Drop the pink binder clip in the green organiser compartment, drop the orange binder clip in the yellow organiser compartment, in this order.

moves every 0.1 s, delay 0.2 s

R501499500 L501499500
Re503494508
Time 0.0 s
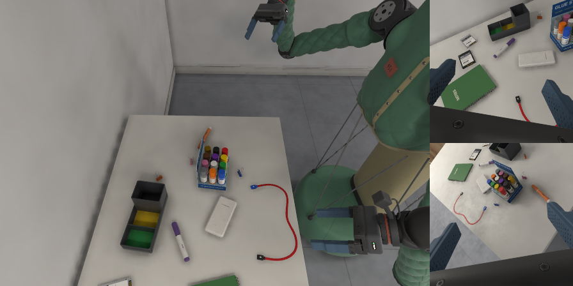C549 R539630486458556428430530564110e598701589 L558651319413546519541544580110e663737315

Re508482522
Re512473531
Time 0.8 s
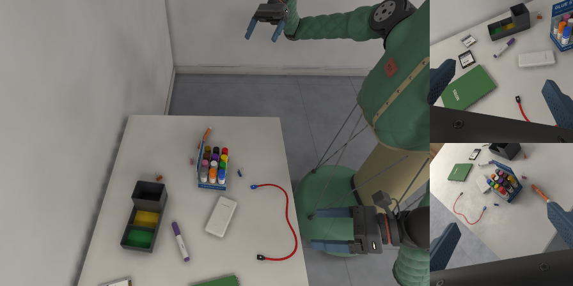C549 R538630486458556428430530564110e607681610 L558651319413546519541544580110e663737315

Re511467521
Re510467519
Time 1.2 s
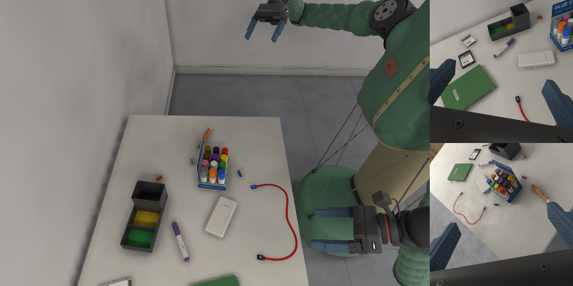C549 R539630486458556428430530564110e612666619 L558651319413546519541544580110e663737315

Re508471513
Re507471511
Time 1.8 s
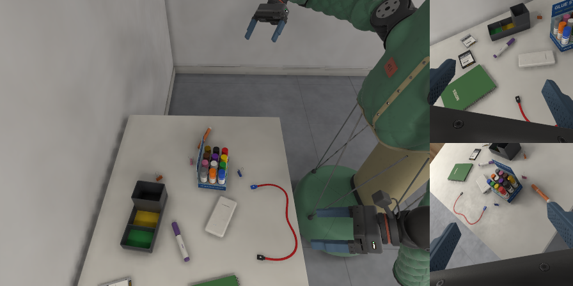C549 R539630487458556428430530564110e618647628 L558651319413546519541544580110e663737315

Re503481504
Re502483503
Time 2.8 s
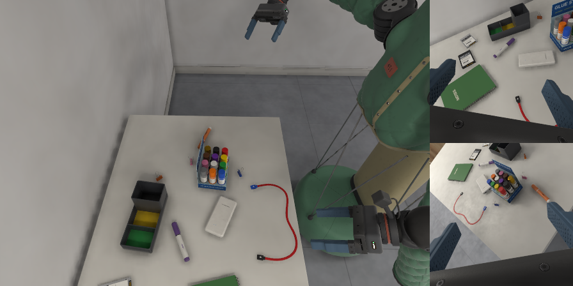C549 R539630487458555428430530564110e623628632 L558651319413546519541544580110e663737315

Re498491499
Re499491500
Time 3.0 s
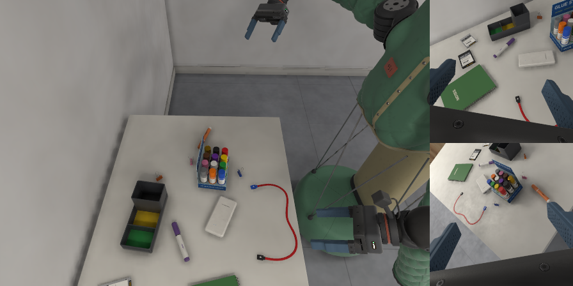C549 R539630487458555428430530564110e623626632 L558651319413546519541544580110e663737315

Re499491500
Re499491500
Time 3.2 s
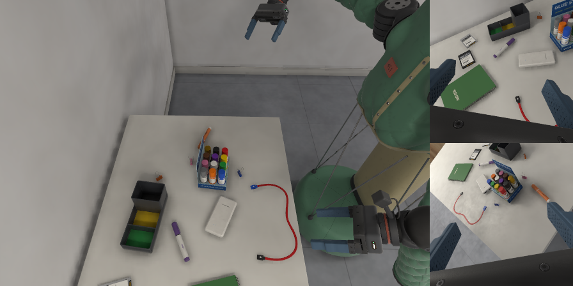C549 R538630487458555428430530564110e624624633 L558651319413546519541544580110e663737315

hold
Re498493500
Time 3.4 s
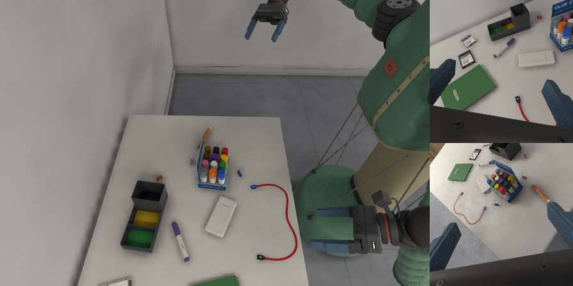C549 R539630487458556428430530564110e624622633 L558651319413546519541544580110e663737315

Re499491500 Le500499500
hold
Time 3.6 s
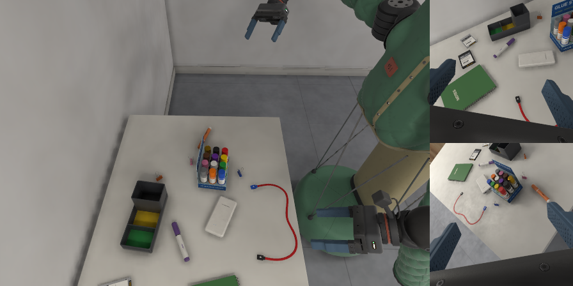C549 R539630487458555428430530564110e624621633 L558651319413546519541544580110e664737316

hold
hold
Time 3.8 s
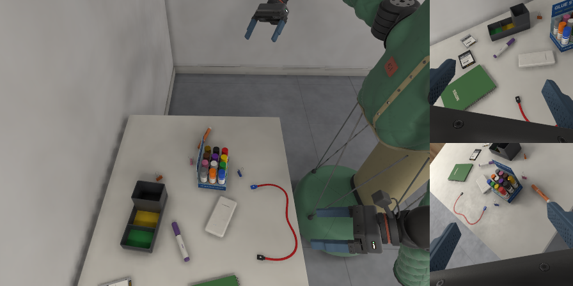C549 R539630487458555428430530564110e625619633 L558651319413546519541544580110e664737316

hold
B505500500
B515500500
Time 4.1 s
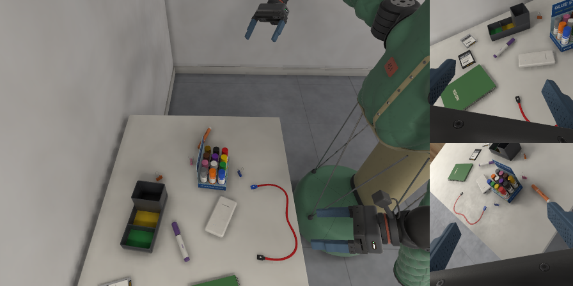C549 R539630487458555428430530564110e625619633 L558651319413546519541544580110e664737316

B526500500
B532500500
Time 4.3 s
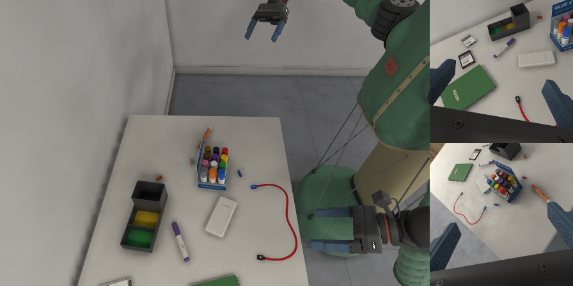C549 R537630487458555428430530564110e622619633 L556651319413546519540544580110e661737315

B533500500
B529500500
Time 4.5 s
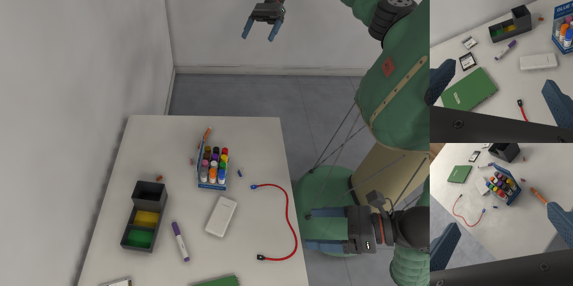C549 R531630486458555428430530564110e615619632 L550651318413546519541544580110e654737315

B518500500
hold
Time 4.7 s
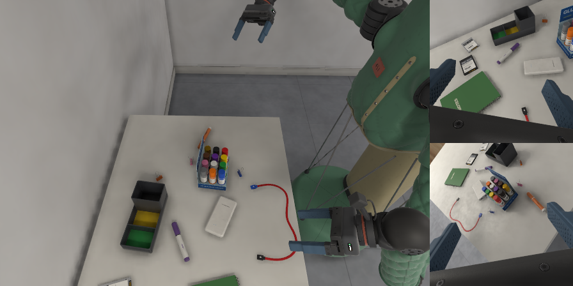C549 R523631485458556428430531564110e609619632 L542652318413546519541543580110e648737314

hold
hold
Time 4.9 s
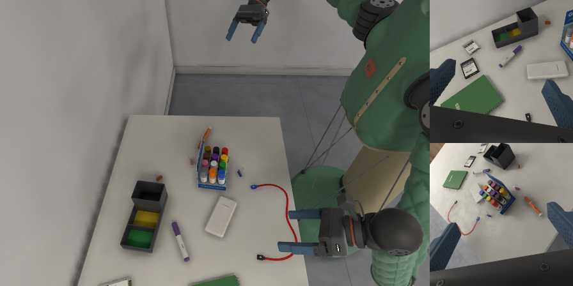C549 R521631485458556428430530564110e608619632 L540652317413546519541544580110e647737314

hold
hold
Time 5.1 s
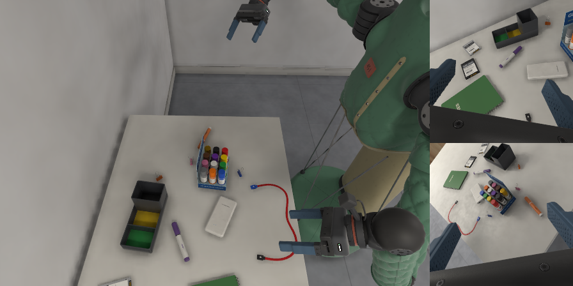C549 R522630486458555428430530564110e608619632 L541651318413546519540544580110e647737314

L499500499
hold
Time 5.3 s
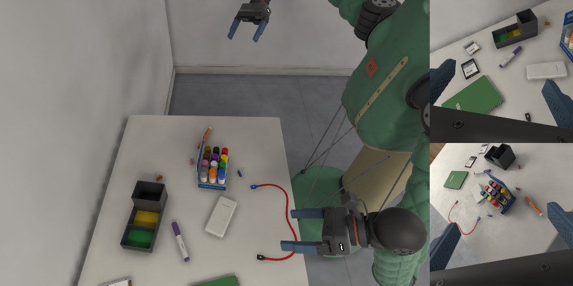C549 R521630485458555428430530564110e607619632 L541651318413546519541544580110e646737314

hold
hold
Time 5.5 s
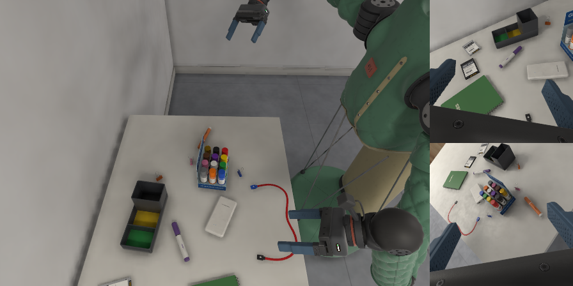C549 R521631485458556428430530564110e607619632 L540651318413546519541544580110e646737314

hold
R492504498499497501500
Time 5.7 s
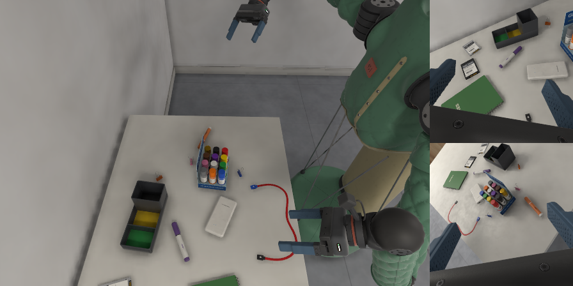C549 R521630485458555428430530564110e608619632 L541651318413546519541544580110e647737314

R483509497498493502487
R472515494497488502500
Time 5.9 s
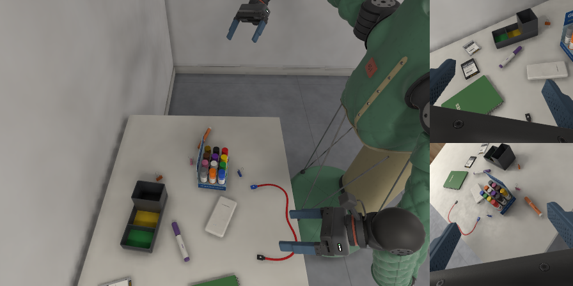C549 R520631485459555427429530563110e607619632 L541651318413546519541544580110e647737314

R465520491497485503460
R462524486497484503469
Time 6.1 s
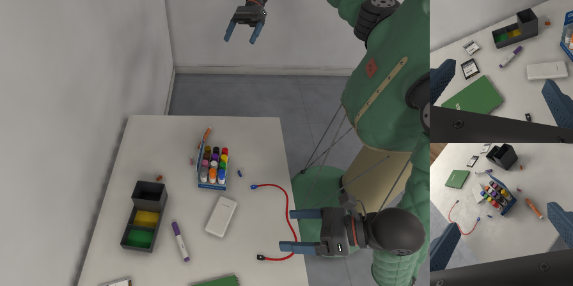C549 R515634484464553423423530556097e603621630 L540651317413546519541544580110e647737314

R463526482497485504465
R465527477498485504500
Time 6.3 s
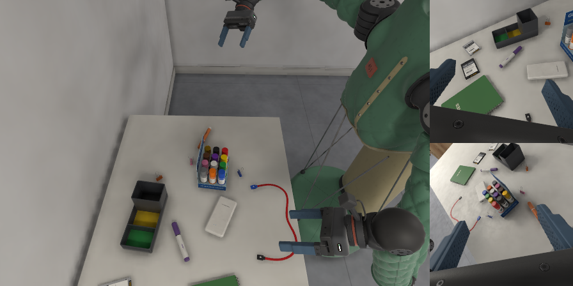C549 R508638482470551419418530549067e596625627 L540651318413546519541544580110e646737314

R467528474499485504493e452523474
R470528471500486504500e452525470
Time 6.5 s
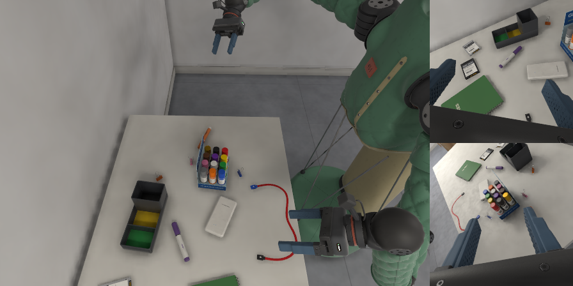C549 R500644478479548415412529539041e586630623 L540651318413546519541544580110e647737314

R473529468501487504500e454527468
R476530465501488504500e455524466
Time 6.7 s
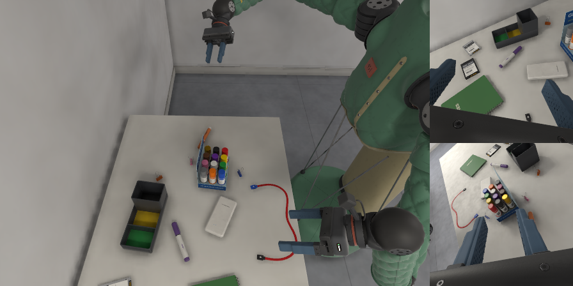C549 R493650473487548413408527529038e577635617 L540651318413546519541544580110e646737314

R479530464502489505500e458522465
R482529462503490505500
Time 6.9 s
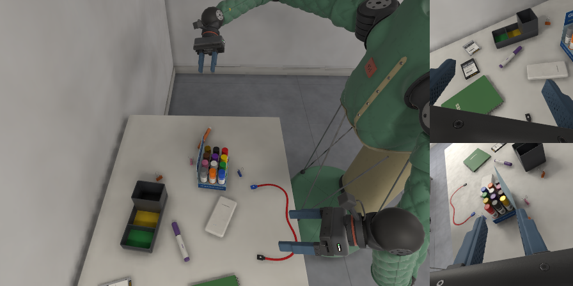C549 R488657466494548412405524520038e568640610 L540651318413546519541544580110e647737314

R484529461504491505500
R487531461505492504500
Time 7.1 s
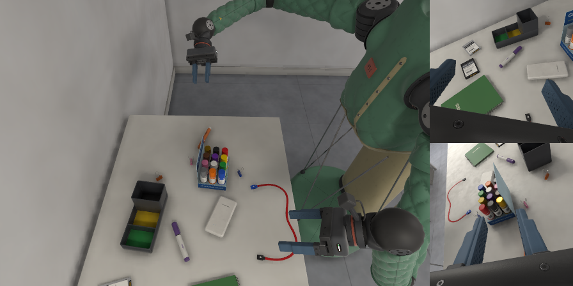C549 R482665456501549413402520510038e560644603 L540651317413546519541544580110e647737314

R489532460505492505500
R491532461506493505500
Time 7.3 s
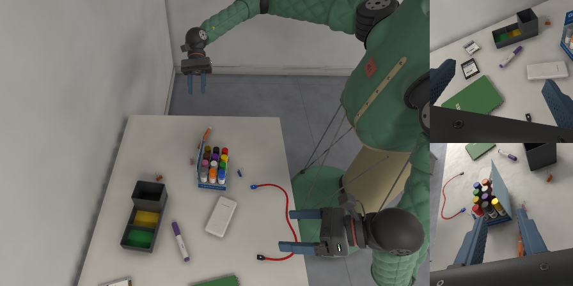C549 R480670450504551414402517506038e552648595 L540651317413546519541544580110e647737314

R492533460507493505500e468509459
R494534461508494506500e471505461
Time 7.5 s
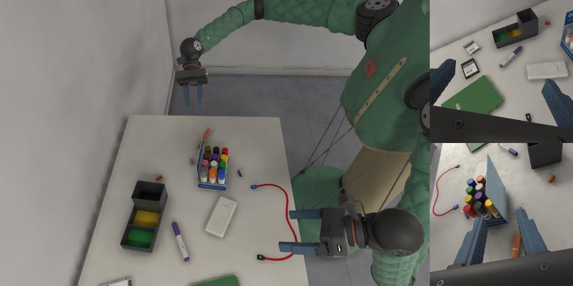C549 R477679439508556417401513499038e546651587 L540651317413546519541544580110e647737314

R496536463508495506500e474506462
R498538466508496506500e477506463
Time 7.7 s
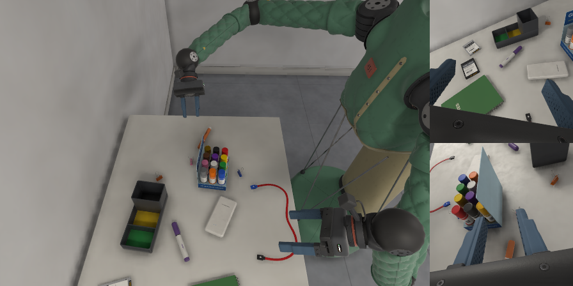C549 R475687431509561421401509495038e540651579 L540651317413546519541543580110e647737314

R498538472508497506500e481506467
R500532479508498506500e486505474
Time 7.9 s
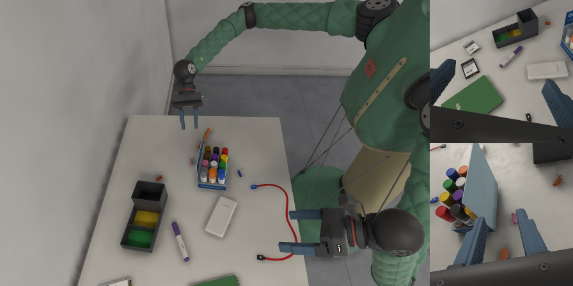C549 R475693425510564424400507493038e536653572 L540652317413546519541543580110e647737314

R501525488506499504500e490504481
R501513495503500502500e495504489
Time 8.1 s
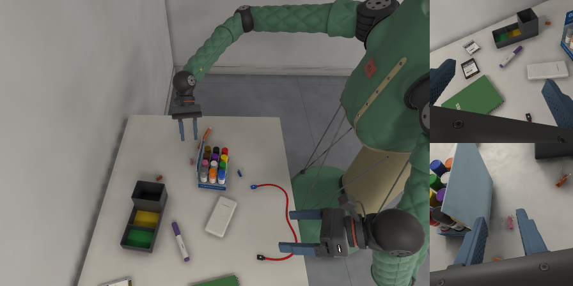C549 R474701419509569428400503491038e533653567 L540652317413546519541543580110e647737314

R501504499501500501500
hold
